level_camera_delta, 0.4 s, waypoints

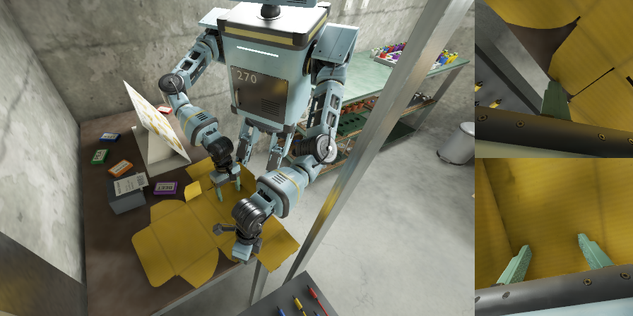R -20 702 531, 14 97 -18, -79 0 -62, 77. L 35 705 274, -2 99 -14, 37 14 92, 0. Base. Camera 719, 1 69 72, 100 -2 0

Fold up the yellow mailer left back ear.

R499512503501500500501 L496486504501500501500 B500500500
